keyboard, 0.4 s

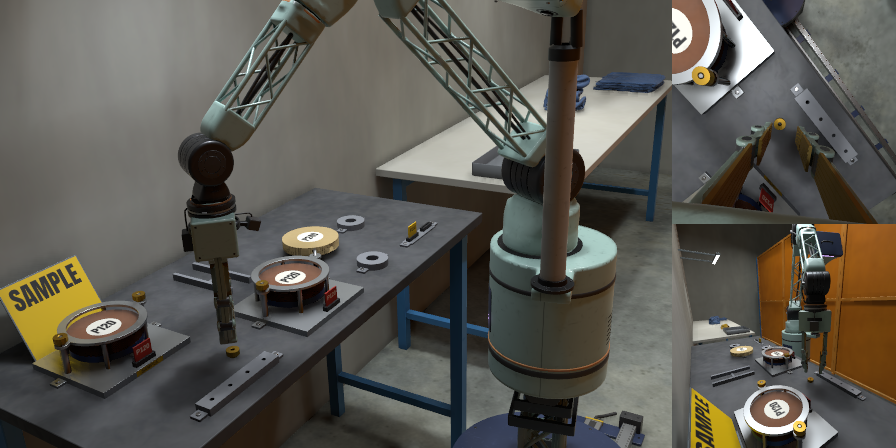R -258 690 1257, 0 100 -1, 17 -1 -99, 48. Base. Camera 1619, -2 36 93, 100 6 0

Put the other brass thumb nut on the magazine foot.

> f9 w2 q1
